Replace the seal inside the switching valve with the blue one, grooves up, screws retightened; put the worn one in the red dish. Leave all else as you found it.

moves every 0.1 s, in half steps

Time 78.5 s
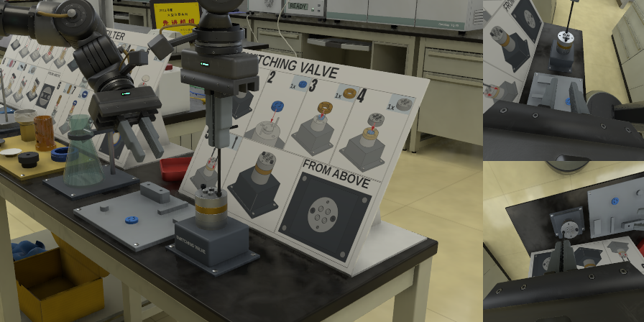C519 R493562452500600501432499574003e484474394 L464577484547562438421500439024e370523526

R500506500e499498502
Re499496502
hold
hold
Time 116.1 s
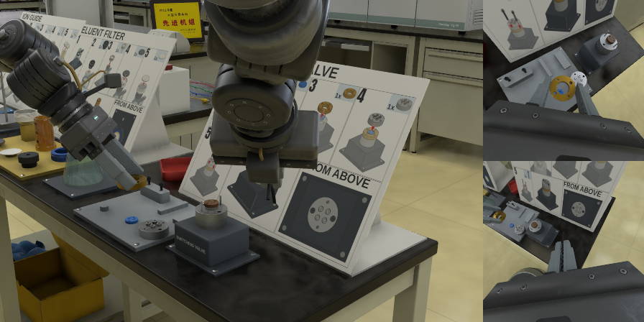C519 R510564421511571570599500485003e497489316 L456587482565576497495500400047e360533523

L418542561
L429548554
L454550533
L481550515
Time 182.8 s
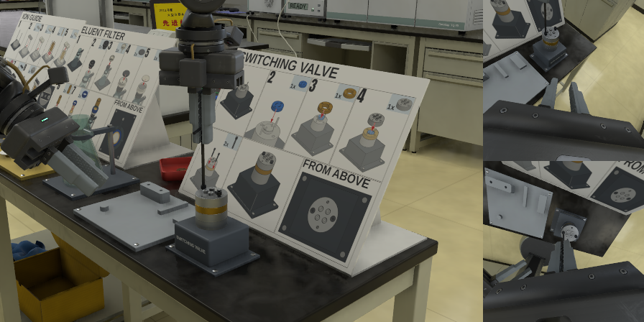C519 R487563458500600500592500461003e479473402 L450577450575565483478500402024e354547512

R500500500501618498500e504500498
R500500500501616498500e500498497
R500500500501618498500e500500497
R502500501500618500500e500504500
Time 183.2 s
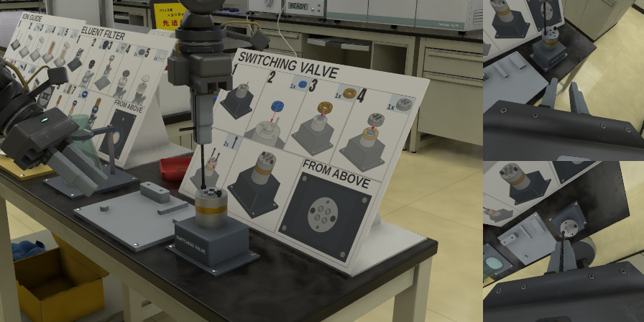C519 R487563458500600500533500406003e479473401 L450577450575565483478500402024e354547512

R502500501500618500500e499498502
R502500501500618500500e499498502
R500500500501618498500e500498497
R500500500501618498500e500500500
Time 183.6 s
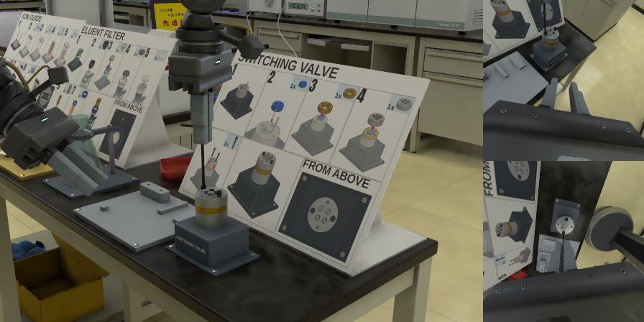C519 R487563459500600500452500412003e479473402 L450577450575565483478500402024e354547512

R500500500500618500500e499496502 Le500498500
R500500500500618500500
R500500500500618500500e501502498
R500500500500616500500e500496500
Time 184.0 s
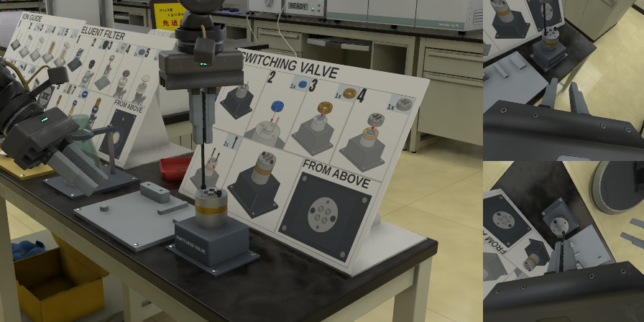C519 R487563459500600500403500476003e479473401 L450577450575564483478500402024e354546512

R500500500500618500500e502494501
R500500500500618500500e500502500
R500500500500620500500e499498502
R500500500500618500500
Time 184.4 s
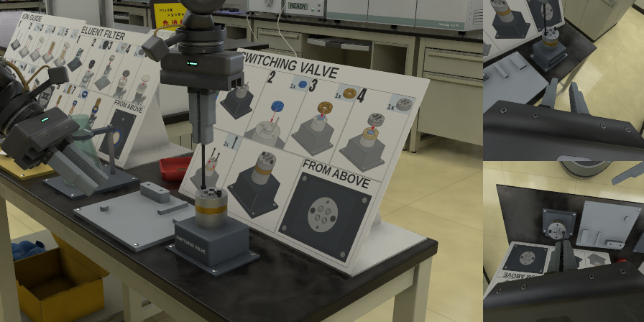C519 R487563459500600500417500556003e479473402 L450577450575565483478500402024e354547512

R500498500500608500500
R500494500
R500488500502504501500
R500488500502446501500
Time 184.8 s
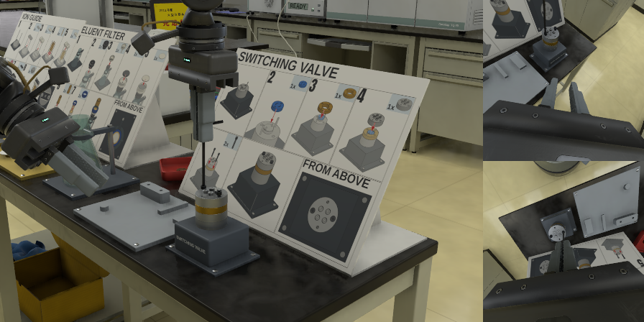C519 R487562459500600500438500578003e479475401 L450577450575565483478500402024e354547512

R500494500500406500500
R500500500500384500500e492470507
R500500500500380500500
R498500499500382500500
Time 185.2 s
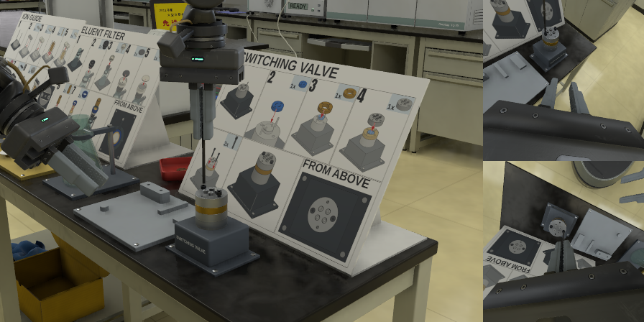C519 R487561459500600500400500509003e478469402 L450577450575565483478500402024e354547512

R498500499500384500500
R501498498501384498500
R501498498501382498500
R500500500500382500500e495486504
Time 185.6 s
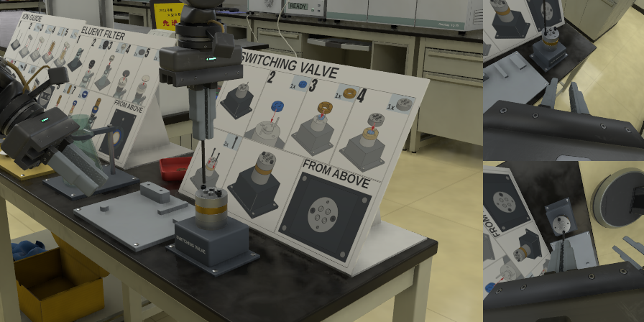C519 R487561458500600500426500433003e477464403 L450577450575565483478500402024e354547512

R500500500500382500500
R500500500500382500500e499498502
R500498500500384500500
R500500497500384500500e501502498
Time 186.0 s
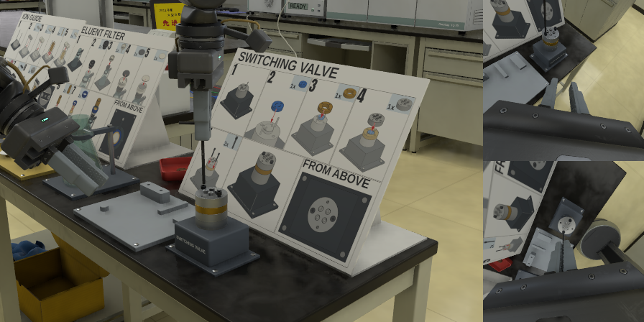C519 R487561459500600500500500400003e476463403 L450577450575565483478500402024e354546512

R500500500500380500500e502504497
R500502500500382500500e502504497
R502500501500382500500e500498500
R500498500500382500500e500498500
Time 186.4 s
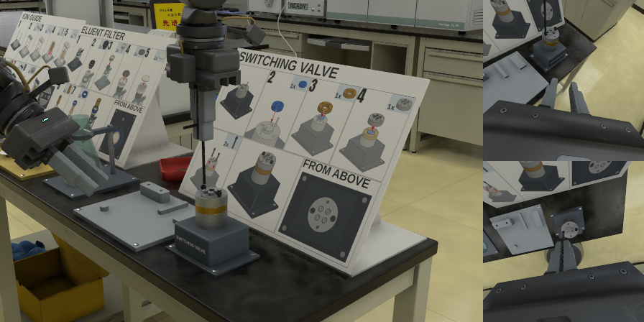C519 R487561459500600500574500433003e476463403 L450577450575565483478500402024e354547512

R498498499500382500500e501498498
R498500499500382500500e501502498
R500500500500382500500e501502498
R500500500500384500500e499500502
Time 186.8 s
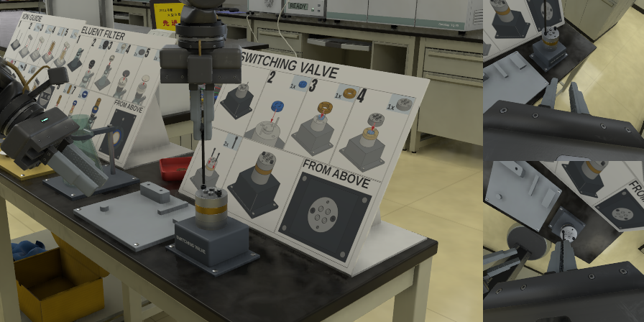C519 R487561458500600500600500509003e476463403 L450577450575565483478500402024e354547512

R500500500500384500500e500498500
R500500500500382500500e501500498
R500500500500384500500e501500498
R500500500500396500500e501500498
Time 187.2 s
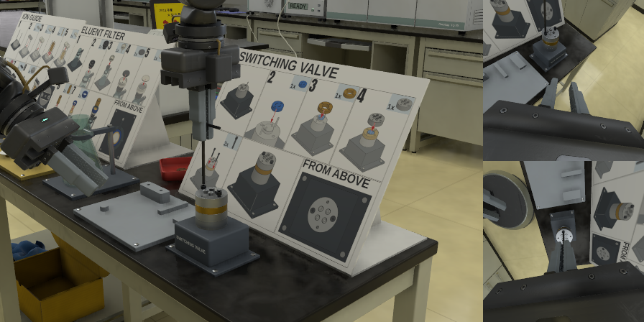C519 R487561459500600500561500579003e476463403 L450577450575565483478500402024e354547512

R500498500500416500500
R498500499500450500500
R500498500500480500500
R500500500
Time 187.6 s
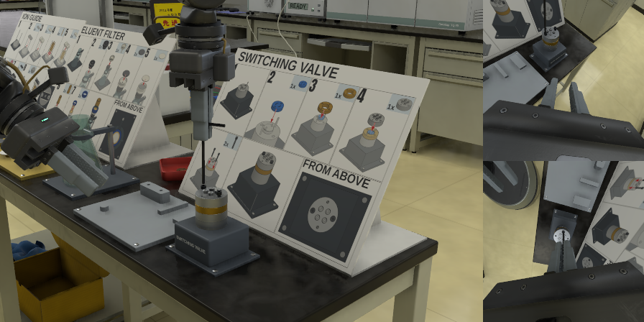C519 R487561459500600500535500594003e476462404 L450577450575565483478500402024e354547512

hold
hold
R500502497
hold
R498504499
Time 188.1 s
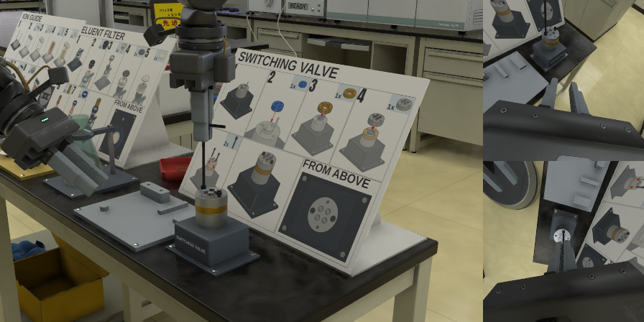C519 R487562458500600500535500594003e476462403 L450577450575565483478500402024e354547512

R500504500
R500506500
R500506500
hold
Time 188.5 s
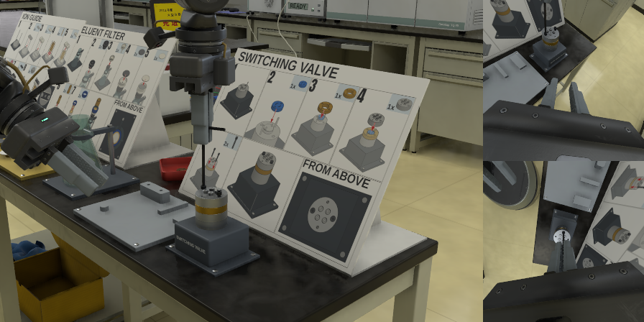C519 R487563458500600500535500594003e476463404 L450577450575565483478500402024e354547512

hold
hold
R500500500500540500500
R500500500500582500500
R500500500500608500500
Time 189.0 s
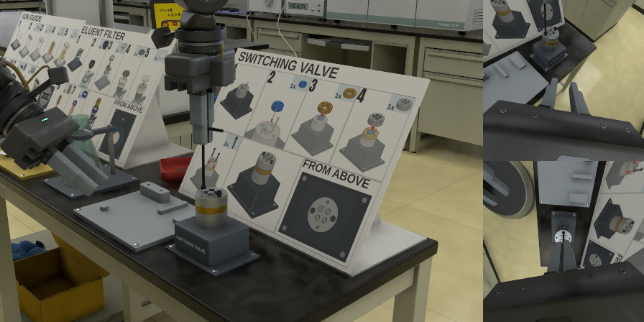C519 R487563458500600500559500581003e477465403 L450577450575565483478500402024e354547512

R500500500500614500500
R500500500502616501500
R500500500502618501500
R500500500502618501500
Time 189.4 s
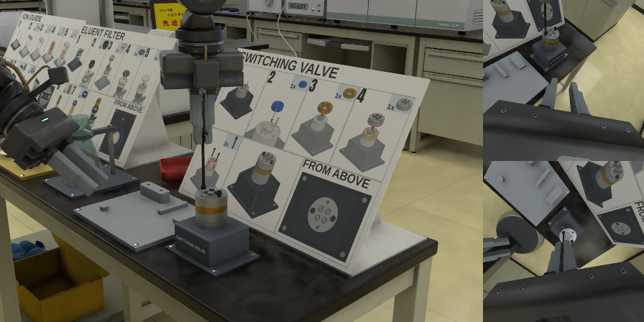C519 R487563458500600500599500512003e479471402 L450577450575565483478500402024e354547512

R500500500500618500500e501514498
R500500500500618500500e503504500
R500500500500618500500e498504499
R500500500500618500500e501506498
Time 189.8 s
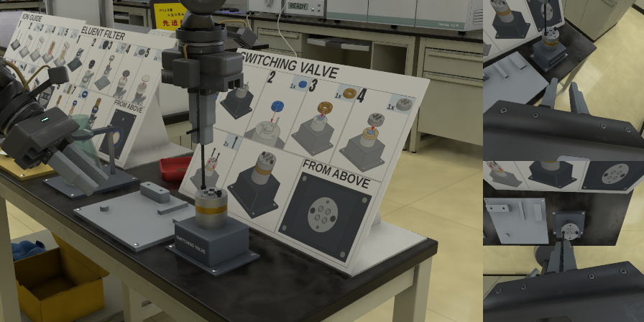C519 R487563458500600500576500435003e479473401 L450577450575565483478500402024e354546512

R500500500500618500500e500500500
R502500501500618500500e502494501
R500500500500618500500e500498500
R500500500500618500500e498500499
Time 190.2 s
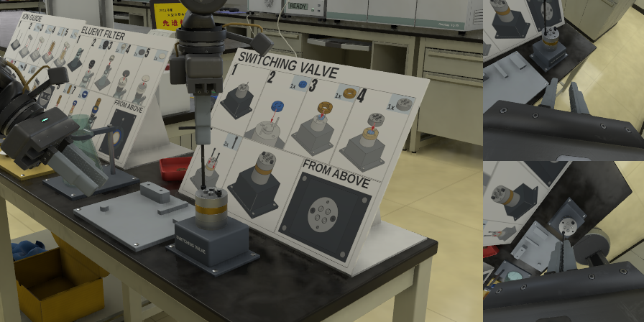C519 R487563458500600500503500400003e479473401 L450577450575565483478500402024e354547512

R500500500500618500500e500498500
R500500500500618500500e500500500
R500500500500618500500e500502500
R500500500500618500500e497500500
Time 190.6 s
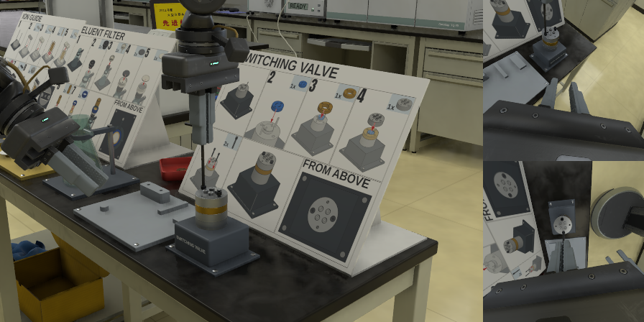C519 R487563458500600501428501431003e479473401 L450577450575565483478500402024e354547512

R500500500500618500500e498496503 Le502500501
R500500500500618500500e497498500
R500500500500620500500e497500500
R500500500499618502500e500500503
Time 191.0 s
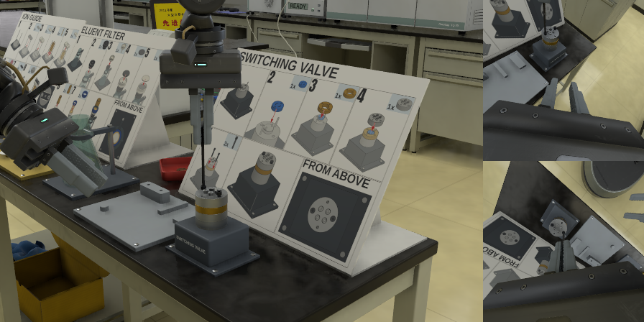C519 R487563459500600500400500508003e479473401 L450577450575565483478500402024e355547512

R500500500500616500500e499500502
R500500500500616500500e503506500
R500498500500610500500
R500494500
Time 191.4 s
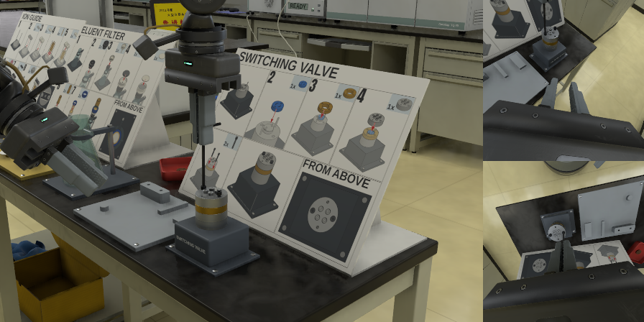C519 R487563459500600500437500577003e479474402 L450577450575565483478500402024e354547512

R500488500500506500500
R500488500500446500500e499474502
R498492499501404498500e496468502
R498500499500386500500
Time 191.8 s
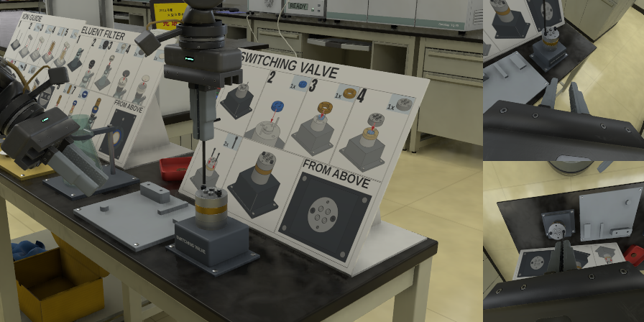C519 R487561459500600500419500558003e479471402 L450577450575565483478500402024e354547512

R500500500500382500500
R502500501500382500500
R500498500500382500500
R498500499500382500500
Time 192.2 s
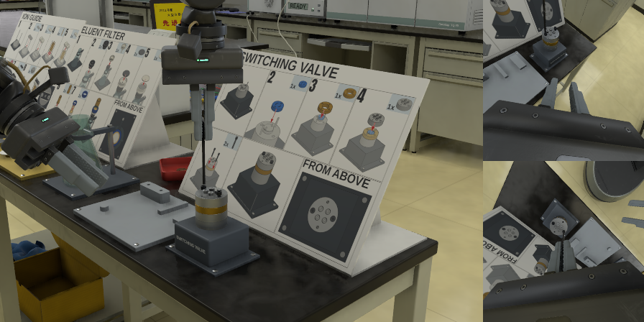C519 R487562459500600500402500479003e477466403 L450577450575565483478500402024e354547512

R498498499500382500500
R500500500500382500500e496486502
R501500498500382500500e501496498
R501502498500382500500e502500497
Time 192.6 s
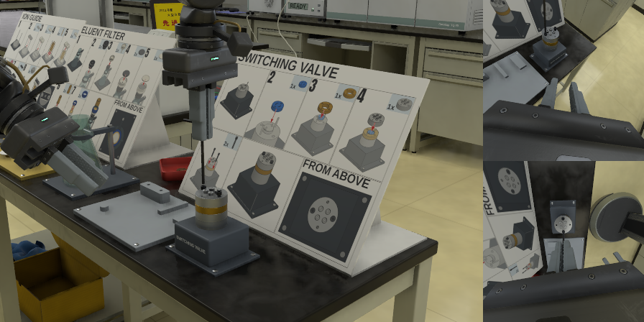C519 R487561459500600500450500414003e476463403 L450577450575565483478500402024e354547512

R501500498500382500500e502500497
R500498500500382500500e501500498
R500498500500382500500e500498500
R499500502500382500500e500500500
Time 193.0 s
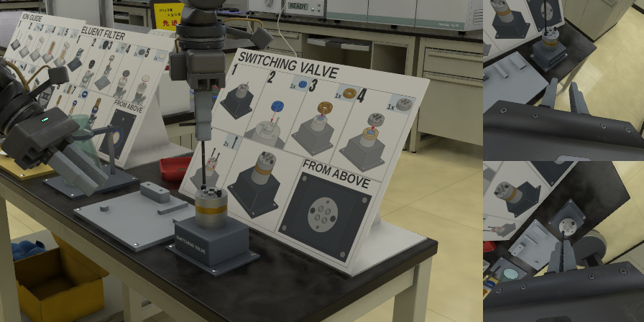C519 R487561458500600500530500405003e476463403 L450577450575565483478500402024e354547512

R500500500500380500500e501500498
R500500500500382500500e501502498
R500500500500382500500e501500498
R500500500500382500500e501500498
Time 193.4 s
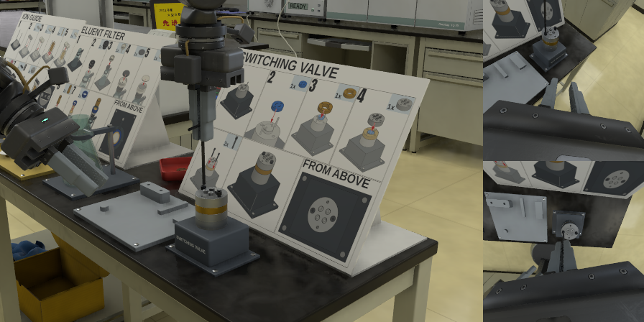C519 R487562458500600500591500458003e476463403 L450577450575565483478500402024e354547512

R500500500500382500500e501500498
R498500499500382500500e501500498
R500498500500380500500e500498500
R500500500500382500500e500500500
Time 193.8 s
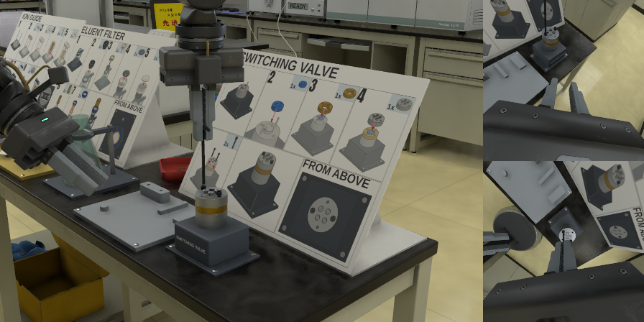C519 R487562458500600500592500540003e476463403 L450577450575565483478500402024e354547512

R500500500500386500500e500500500
R498500499500396500500
R500498500500414500500e500498500
R500500500500450500500
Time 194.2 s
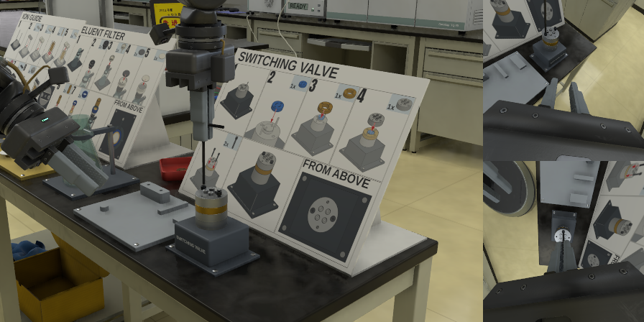C519 R487561458500600500542500591003e476462403 L450577450575565483478500402024e354547512

hold
hold
hold
R498500499
R500502497
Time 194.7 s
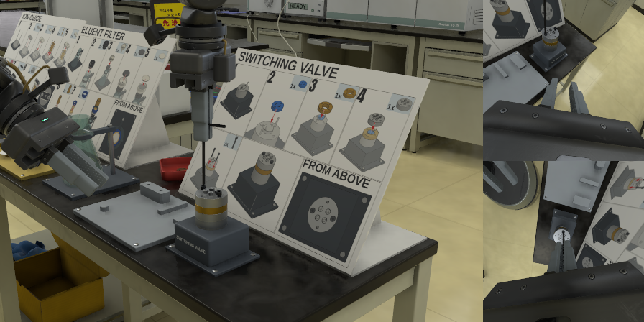C519 R487562458500600500535500594003e476463403 L450577450575565483478500402024e354547512

R501504498
R500506500
R500506500
R500506500
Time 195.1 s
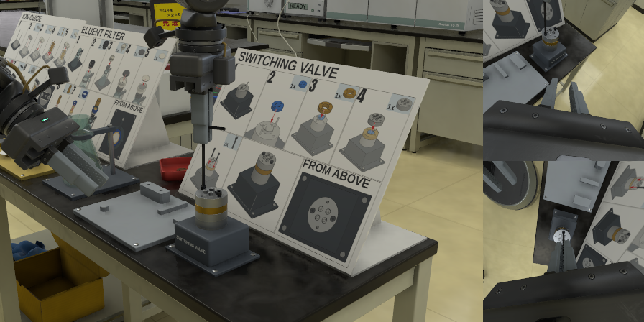C519 R487563458500600500535500594003e476464403 L450577450575565483478500402024e354547512

hold
hold
R500500500500540500500
R500500500500582500500
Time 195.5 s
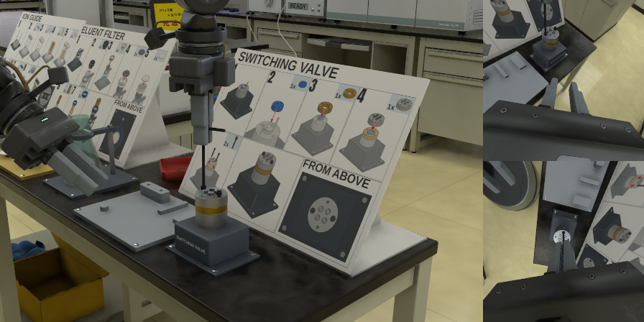C519 R487563458500600500543500590003e477465403 L450577450575565483478500402024e354547512

R500500500500608500500
R500500500500616500500
R500500500500618500500
R500500500502618501500
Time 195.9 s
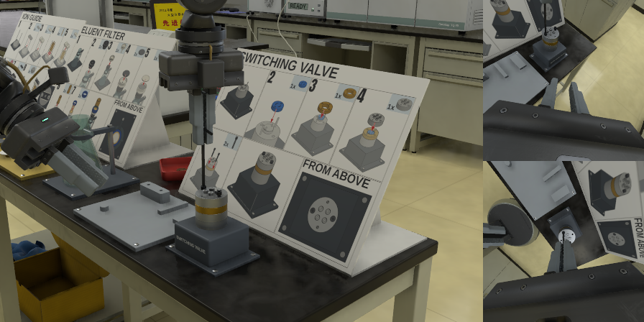C519 R487563459500600500595500532003e478470402 L450577450575565483478500402024e354547512

R500500500502616501500
R500500500500618500500e501512498
R500500500500618500500e500500500
R500500500500618500500e501498498
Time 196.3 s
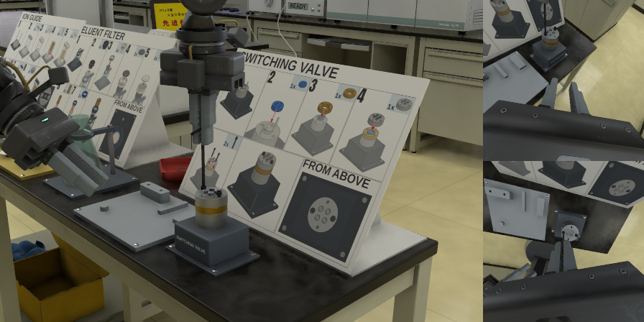C519 R487563458500600500588500452003e479473401 L450577450575565483478500402024e354547512

R500500500500618500500e501500498
R500500500500618500500e498502499
R500500500500618500500e500496500
R500500500500618500500e500494500
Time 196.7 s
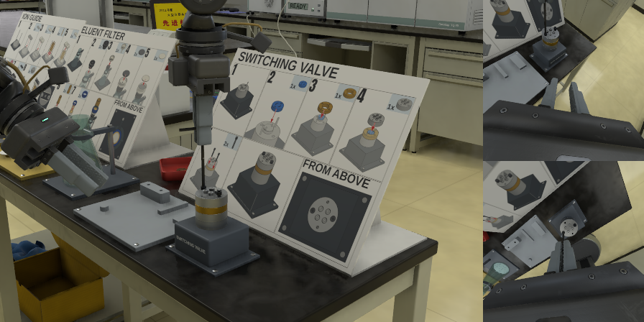C519 R487563458500600500523500403003e479473401 L450577450575565483478500402024e354547512

R500500500500618500500e500496500
R500500500498618499500e500502503
R502500501500618500500e497504500
R502500501500618500500e497506500
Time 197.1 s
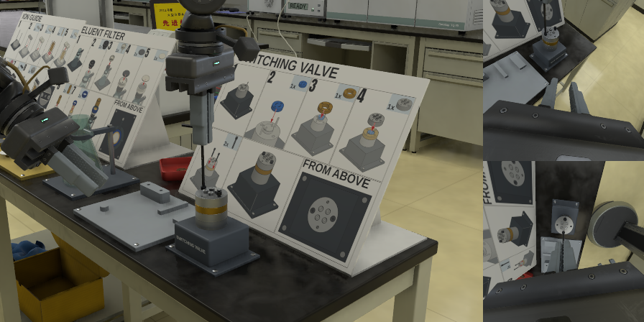C519 R487563459500600500444500417003e479473401 L450577450574565483478500402024e354547512

R500500500500618500500e500500500
R500500500500618500500e500498500
R500500500500618500500e500498500
R500500500500618500500e502498501
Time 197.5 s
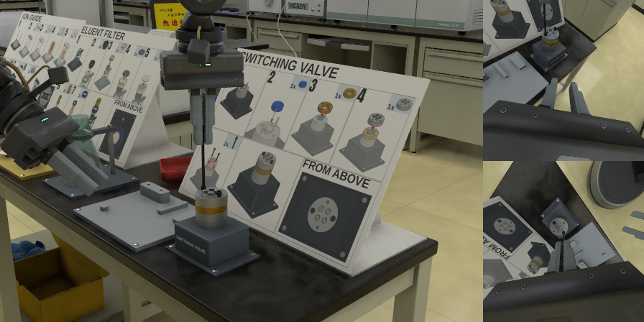C519 R487563459500600500401500486003e479473401 L450577450575565483478500402024e354547512

R500500500500618500500e500498500
R500500500500618500500e500502500
R500500500500620500500e500504500
R500498500500608500500
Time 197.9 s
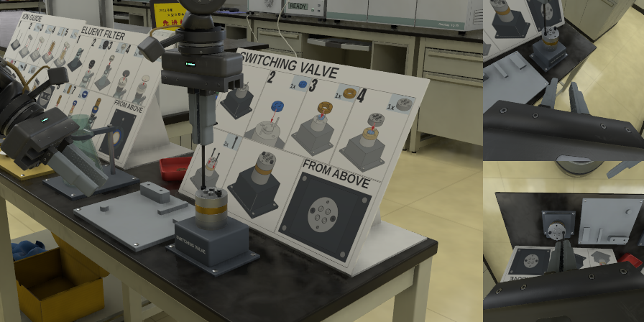C519 R487563459500600500424500565003e479473402 L450577450575565483478500402024e354547512

R500494500500560500500
R500490500500504500500
R500490500500446500500
R500494500501406498500
